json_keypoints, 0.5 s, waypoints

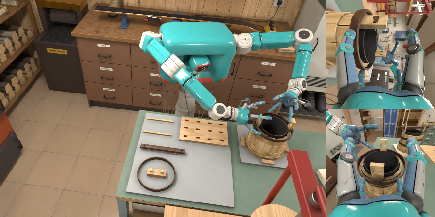R 549 217 210, 8 98 -16, 69 -18 -70, 126, tips 0 -73 124, 73 0 123, 0 73 123, -71 0 123. L 502 348 206, 72 -67 -16, 56 44 70, 126, tips 0 73 123, 71 0 124, 0 -73 123, -73 0 123. Base. Camera 1355 -368 1060, -72 11 -69, 10 99 5
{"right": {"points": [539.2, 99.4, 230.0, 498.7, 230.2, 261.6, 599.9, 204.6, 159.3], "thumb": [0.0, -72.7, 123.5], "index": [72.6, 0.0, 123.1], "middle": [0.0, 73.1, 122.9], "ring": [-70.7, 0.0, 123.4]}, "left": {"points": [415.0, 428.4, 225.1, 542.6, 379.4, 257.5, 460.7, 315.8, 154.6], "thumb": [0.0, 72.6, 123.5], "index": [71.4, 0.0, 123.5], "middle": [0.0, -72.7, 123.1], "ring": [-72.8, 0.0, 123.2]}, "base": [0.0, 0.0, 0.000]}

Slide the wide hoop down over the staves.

{"right": {"points": [537.0, 102.7, 191.0, 498.2, 231.5, 221.1, 592.0, 210.6, 125.0], "thumb": [0.0, -71.9, 123.4], "index": [72.4, 0.0, 123.1], "middle": [0.0, 58.2, 126.9], "ring": [-72.7, 0.0, 123.4]}, "left": {"points": [416.3, 426.2, 187.1, 543.0, 375.8, 221.3, 460.9, 311.9, 118.7], "thumb": [0.0, 72.7, 123.4], "index": [59.5, 0.0, 127.5], "middle": [0.0, -70.1, 124.1], "ring": [-72.7, 0.0, 123.3]}}
